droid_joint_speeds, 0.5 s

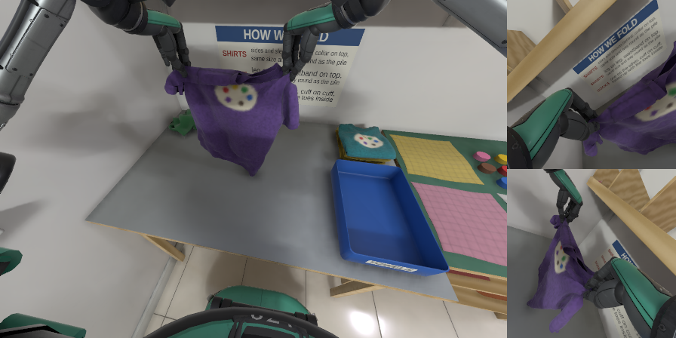R joints 96 35 -67 92 85 -63 6, 566 -4 373, 16 18 -97, 60 76 23, 0, tips 15 37 125, 21 50 126, 3 48 126, -13 47 122, -28 49 110. L joints 73 57 -38 110 56 -84 35, 564 256 372, 25 -2 -97, -97 5 -25, 0, tips 16 -37 125, 22 -51 126, 4 -52 126, -13 -47 122, -28 -49 109. Torso joints 257. Base. Head 9 43. Camera 129 13 526, 64 11 -76, 15 -99 -2

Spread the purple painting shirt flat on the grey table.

[0.26, 0.03, 0.17, -0.10, 0.18, -0.27, 0.00, 1.00, 0.000, 0.000, 0.000, 0.000, 0.000, 0.000, 0.000, 0.000, 0.000, 0.000, 0.000, 0.000, 0.000, 0.000, 0.000, 0.42, -0.24, 0.04, -0.10, 0.05, -0.34, -0.03, 1.00, 0.000, 0.000, 0.000, 0.000, 0.000, 0.000, 0.000, 0.000, 0.000, 0.000, 0.000, 0.000, 0.000, 0.000, 0.000, 0.001, 0.000, 0.000, 0.000, 0.00, 0.00]
